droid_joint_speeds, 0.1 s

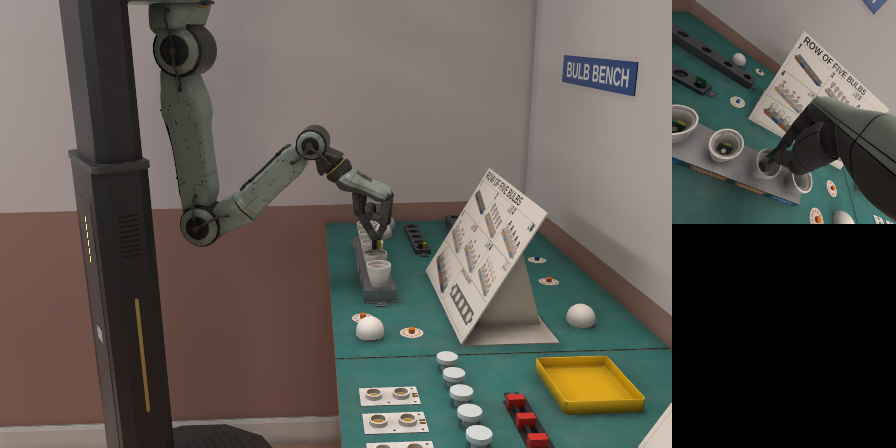R joints 44 -3 136 5 -91 -5, 418 -272 131, 7 -5 -100, 80 -60 8, 0, tips 20 49 148, 22 64 150, 8 54 76, -13 52 68. Torso joints 640. Base. Camera -460 -1529 593, 50 82 -28, 85 -53 -2

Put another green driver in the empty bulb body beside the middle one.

[0.00, 0.00, 0.00, 0.00, 0.00, 0.00, 1.00, 0.000, 0.000, 0.000, 0.000, 0.000, 0.000, 0.000, 0.000, 0.000, 0.000, 0.000, 0.000, 0.000, 0.000, 0.000, 0.00]
